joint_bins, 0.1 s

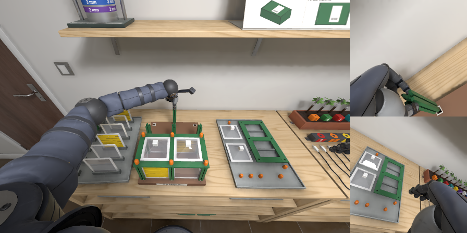R joints 43 99 -32 131 79 -65 41, 421 -370 350, 0 0 -100, 100 0 0, 96, tips 15 -12 123, 21 106 124, 4 106 125, -13 107 122, -28 104 102. L joints 74 34 -80 76 43 -69 65, 701 217 195, 2 0 -100, -96 -29 -2, 7, tips 17 -31 124, 16 -60 125, 7 -45 63, -11 -43 56, -22 -42 51. Torso joints 837. Base. Head 18 44. Camera 128 25 692, 68 22 -70, 31 -95 0

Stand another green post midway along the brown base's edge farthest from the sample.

128 128 128 128 128 128 128 255 128 128 128 128 128 128 128 128 128 128 128 128 128 128 128 127 128 128 126 129 130 126 0 128 128 128 128 128 128 128 128 128 128 128 128 128 128 128 128 128 128 128 128 128
